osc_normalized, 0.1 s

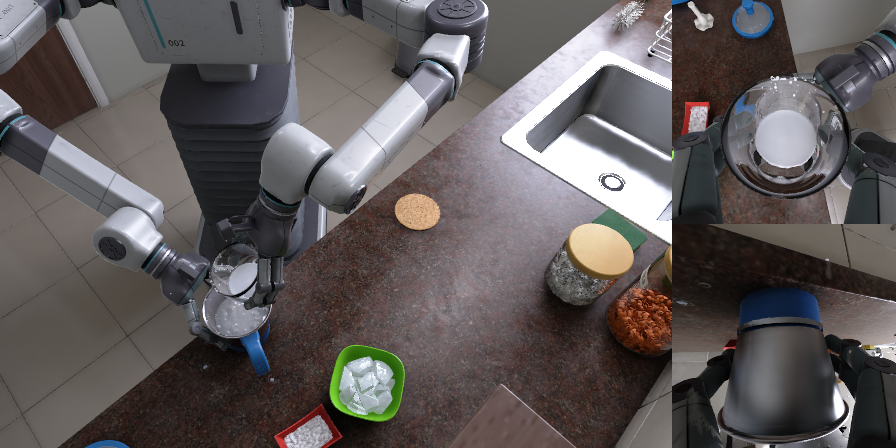R 680 117 56, 34 78 -53, -92 40 1, 94, tips 0 -59 145, 12 51 147, -12 54 147. L 672 145 169, 31 -39 -87, -85 -53 -7, 74, tips 0 47 145, 12 -43 147, -12 -44 147. Camera 1037 294 836, -58 -1 -81, -1 100 0

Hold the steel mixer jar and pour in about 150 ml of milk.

[0.000, 0.000, 0.000, 0.000, 0.000, 0.000, -0.26, 0.000, 0.000, 0.000, 0.000, 0.000, 0.000, 0.000, 0.000, 0.000, 0.000, 0.000, 0.000, 0.000, 0.000, 0.000, 0.06, 0.000, 0.000, 0.000, 0.000, 0.000, 0.000, 0.000, 0.000, 0.000]
